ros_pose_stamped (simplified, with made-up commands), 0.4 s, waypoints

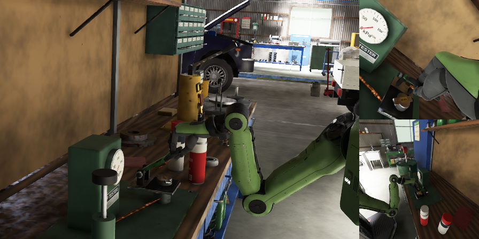R 544 -289 159, 36 -22 -91, 87 -27 41, 0, tips 15 41 124, 19 50 125, 4 46 124, -12 53 121. Camera 600 992 552, -5 -98 -22, -100 4 6
pose: {position: {x: 0.5440, y: -0.2895, z: 0.1592}, orientation: {x: 0.793, y: 0.571, z: 0.084, w: 0.197}}
gripper: {position: 0.0000}
thumb: {thumb_x: 0.0150, thumb_y: 0.0405, thumb_z: 0.1237}
index: {index_x: 0.0188, index_y: 0.0502, index_z: 0.1254}
middle: {middle_x: 0.0044, middle_y: 0.0462, middle_z: 0.1238}
ring: {ring_x: -0.0124, ring_y: 0.0527, ring_z: 0.1207}

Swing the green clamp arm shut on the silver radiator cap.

pose: {position: {x: 0.5191, y: -0.2837, z: 0.1092}, orientation: {x: 0.792, y: 0.572, z: 0.084, w: 0.196}}
thumb: {thumb_x: 0.0170, thumb_y: 0.0596, thumb_z: 0.1157}
index: {index_x: 0.0193, index_y: 0.0364, index_z: 0.1195}
middle: {middle_x: 0.0049, middle_y: 0.0440, middle_z: 0.1220}
ring: {ring_x: -0.0124, ring_y: 0.0506, ring_z: 0.1197}
